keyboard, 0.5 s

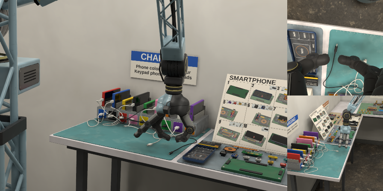R 125 440 1391, 3 100 4, -93 1 38, 18, tips 0 -25 158, 30 125 157, 0 16 160, -30 124 157. Camera 495, 1 20 98, 100 -5 0

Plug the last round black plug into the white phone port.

> a2 f4 w2 k1 x11 thumb 0 5 -1 index 0 -2 2 middle 0 -4 -1 ring 0 -2 1
